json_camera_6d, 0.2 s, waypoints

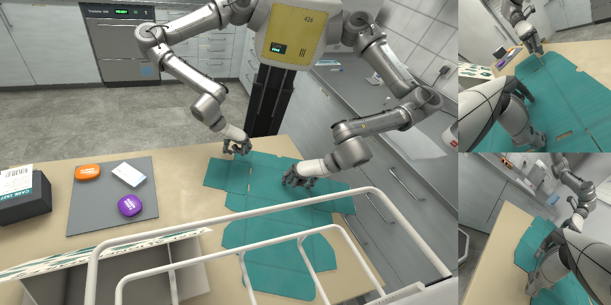R 29 5 925, 1 75 66, 99 8 -11, 17, tips 16 27 122, 18 73 123, 7 47 80, -11 43 72. L 243 114 859, -12 68 72, 99 13 5, 46, tips 12 -8 133, 16 -94 135, 7 -47 81, -11 -43 71. Base. Camera 686, 12 -69 -72
{"right": {"position": [0.029, 0.005, 0.925], "rotation": [0.136, -0.653, 0.745, 0.991, 0.080, -0.110], "gripper": 0.017, "thumb": [0.016, 0.027, 0.122], "index": [0.018, 0.073, 0.123], "middle": [0.007, 0.047, 0.080], "ring": [-0.011, 0.043, 0.072]}, "left": {"position": [0.243, 0.114, 0.859], "rotation": [0.059, -0.721, 0.690, 0.991, 0.127, 0.048], "gripper": 0.046, "thumb": [0.012, -0.008, 0.133], "index": [0.016, -0.094, 0.135], "middle": [0.007, -0.047, 0.081], "ring": [-0.011, -0.043, 0.071]}, "base": [0.000, 0.000, 0.000]}

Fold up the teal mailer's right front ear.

{"right": {"position": [0.029, 0.004, 0.925], "rotation": [0.136, -0.654, 0.745, 0.991, 0.080, -0.110], "gripper": 0.016, "thumb": [0.016, 0.028, 0.122], "index": [0.018, 0.073, 0.123], "middle": [0.007, 0.047, 0.080], "ring": [-0.011, 0.043, 0.071]}, "left": {"position": [0.242, 0.120, 0.865], "rotation": [0.059, -0.720, 0.691, 0.991, 0.128, 0.048], "gripper": 0.046, "thumb": [0.012, -0.008, 0.133], "index": [0.016, -0.094, 0.135], "middle": [0.007, -0.046, 0.080], "ring": [-0.011, -0.043, 0.072]}, "base": [0.000, 0.000, 0.000]}
